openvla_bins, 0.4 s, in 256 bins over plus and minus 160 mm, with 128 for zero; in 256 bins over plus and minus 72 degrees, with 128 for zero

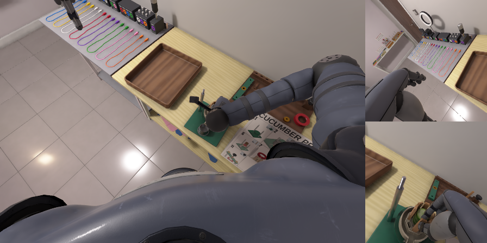R 143 -52 685, -9 20 98, 61 -76 21, 0, tips 16 37 125, 16 55 126, 6 44 65, -10 42 57, -22 41 52. L -272 -276 374, 0 40 92, 46 82 -36, 96, tips 15 12 123, 21 -106 124, 4 -106 125, -13 -107 122, -28 -104 102. Base. Head -12 66. Camera 754, 0 -41 -91

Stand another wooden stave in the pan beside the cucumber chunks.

128 129 130 128 128 128 0 127 126 128 127 130 129 128 127 132 128 127 131 128 127 131 128 128 128 128 128 128 255 128 128 128 128 128 128 128 128 128 128 128 128 128 128 128 128 128 128 128 128
